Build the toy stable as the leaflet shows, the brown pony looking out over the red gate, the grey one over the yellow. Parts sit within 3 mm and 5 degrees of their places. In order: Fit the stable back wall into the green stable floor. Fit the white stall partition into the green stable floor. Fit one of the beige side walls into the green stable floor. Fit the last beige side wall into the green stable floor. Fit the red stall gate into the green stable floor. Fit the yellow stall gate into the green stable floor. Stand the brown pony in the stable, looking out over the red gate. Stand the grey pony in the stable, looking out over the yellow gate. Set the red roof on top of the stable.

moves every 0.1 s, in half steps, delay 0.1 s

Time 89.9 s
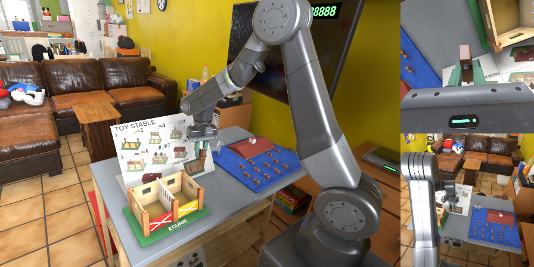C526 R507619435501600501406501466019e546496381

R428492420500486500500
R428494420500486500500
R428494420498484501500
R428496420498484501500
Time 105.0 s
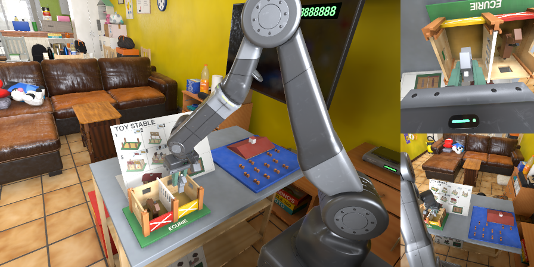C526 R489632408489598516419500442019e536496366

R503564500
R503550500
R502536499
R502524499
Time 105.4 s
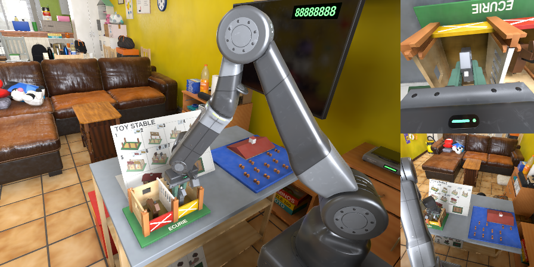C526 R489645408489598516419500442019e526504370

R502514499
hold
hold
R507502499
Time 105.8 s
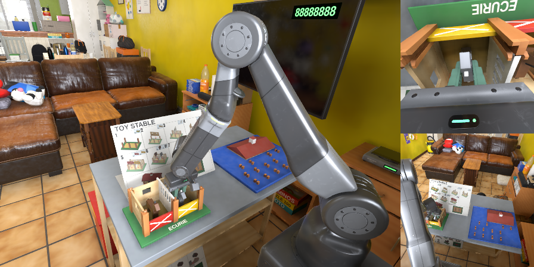C526 R489648408488598516419500442019e524507371

R508500501
hold
hold
R504500499500500500500
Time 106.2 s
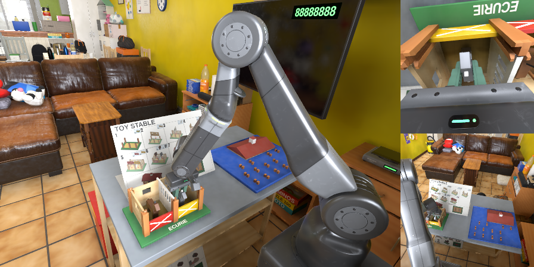C526 R490648408488598516419500442019e524507371

hold
hold
R503502500500500500523
hold
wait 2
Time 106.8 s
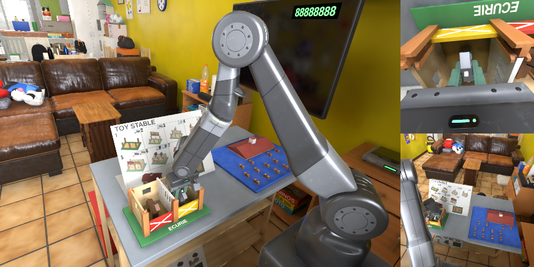C526 R490648408488598516419500441019e524507371

hold
hold
R502496499
hold
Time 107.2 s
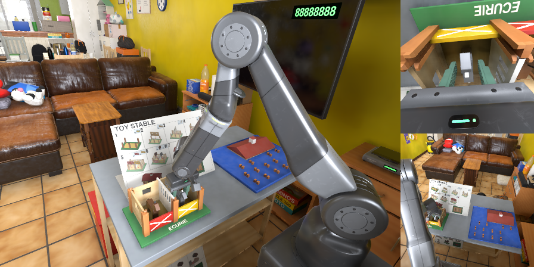C526 R490648408488598516419500441042e524507372

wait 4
R504500502
hold
hold
hold
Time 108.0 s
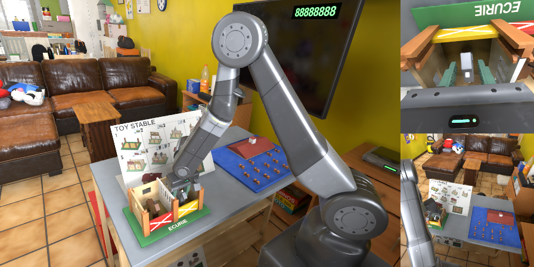C526 R490648408488598516419500441042e524507372

R503478500
R503454500
R502426499
R503408500
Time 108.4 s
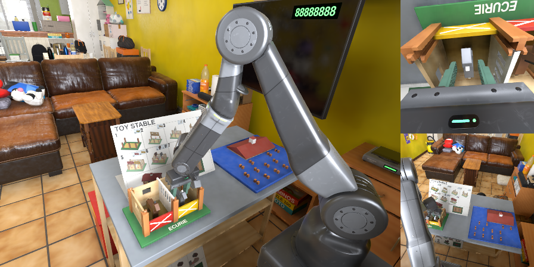C526 R490643409488598516419500441042e527504370

R512402511500504500500
R524410527498510501500
R542428551498520501500
R559446571498528501514
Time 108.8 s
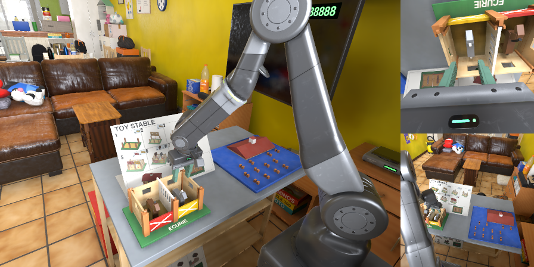C526 R493624411488598516417499444042e542493366

R569464583496532501500
R571474587497532503500
R572484589497532503500
R573490587497534503500
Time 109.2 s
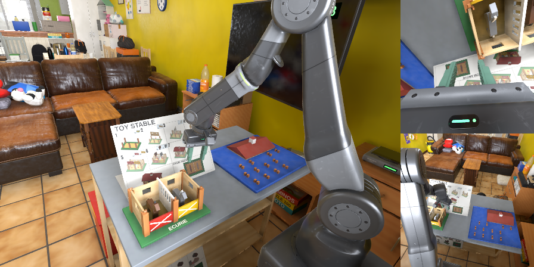C526 R506615428490598516407496464042e552489371

R573494590497534500500
R575498589497534500500
R573502587496534501500
R572504589497534503500
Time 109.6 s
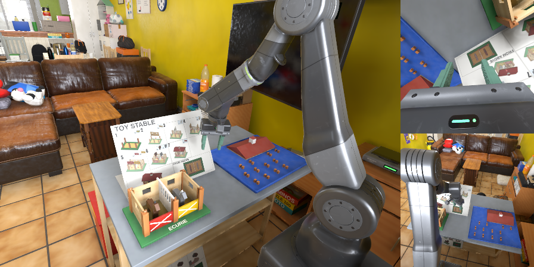C526 R521614447493599515401494488056e557491381

R572506589496534501500
R573506587497534500500
R572510586497534500500
R572512586496532501500
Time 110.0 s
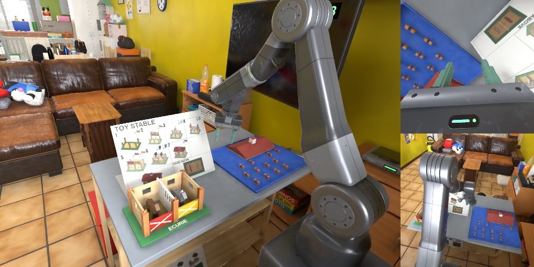C526 R537615467495599513401493514056e561495394

R572512586496532501500
R572512586496534501500
R571514584494534500500
R572518586494532500500
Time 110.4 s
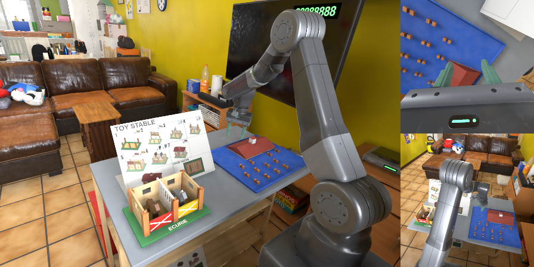C526 R552618486497599510408493538056e566503408

R571520584494532500500
R571520584494532500500
R569522583494532500500
R569524583494532500500
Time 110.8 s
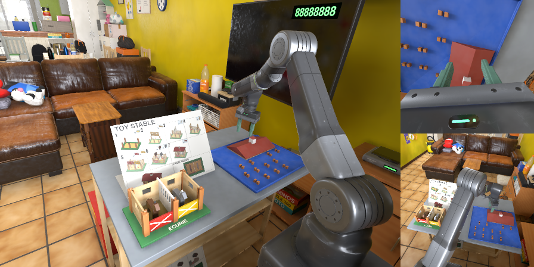C526 R567622504499600505420496559056e572515423

R566528578496530498500
R559530571496528498500
R543528553497522500500
R528524532498512501500
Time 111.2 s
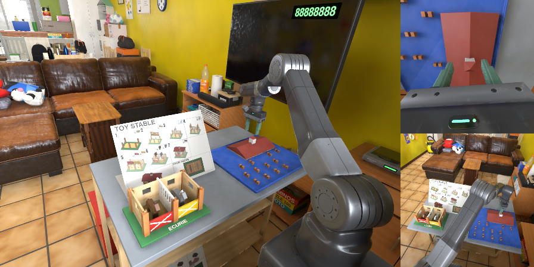C526 R581629522500600501435500576056e578532437

R512512514500506500500
hold
R499498498
hold
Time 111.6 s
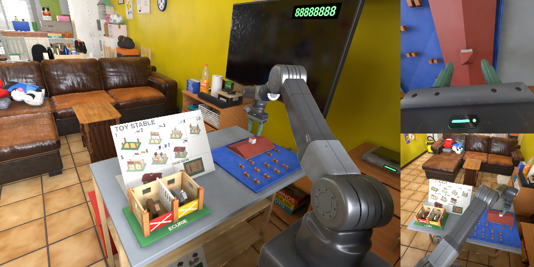C526 R585632526500600499440500580056e580539441

hold
hold
R497496497
R496496495
hold
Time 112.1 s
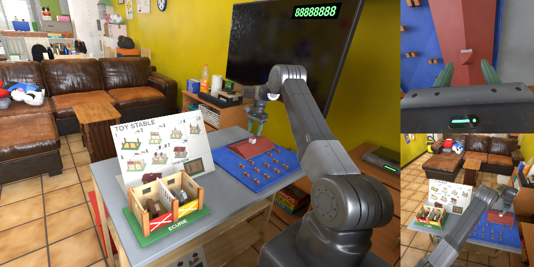C526 R585632526500600500440500580056e580539441

hold
hold
R499516496
R499536496
R500550497
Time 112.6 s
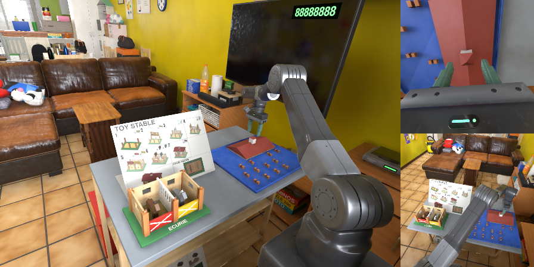C526 R585633526500600500440500580056e579539441

R500548497
R500538497
R500528497
R500514497
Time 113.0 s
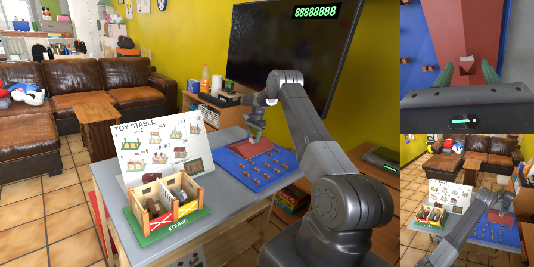C526 R585644526500600499440500580056e579544443

hold
hold
R499496498500498500460
R499498498500498500460
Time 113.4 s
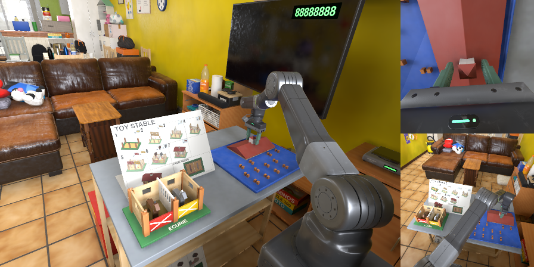C526 R585646526500600500440500580056e579545443

R500498497502500499460
R500498497
R499496498500500500460
R499498498500500500469
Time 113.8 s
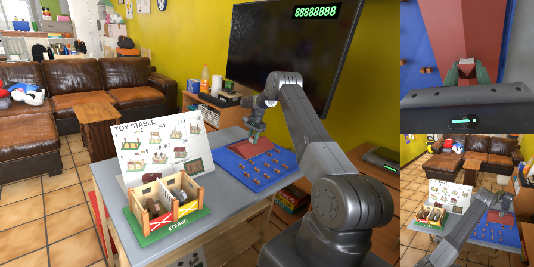C526 R585646526500600500440500580031e579545443

R500498497
hold
hold
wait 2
R499478496
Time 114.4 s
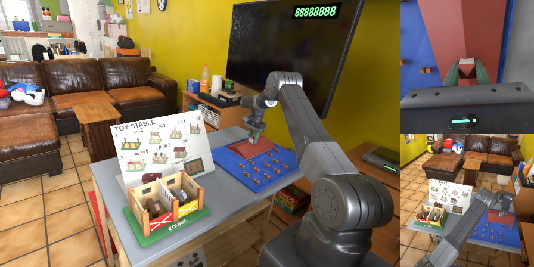C526 R585646526500600500440500580030e579545443

R498454494
R492426485
R487412469
R476406452
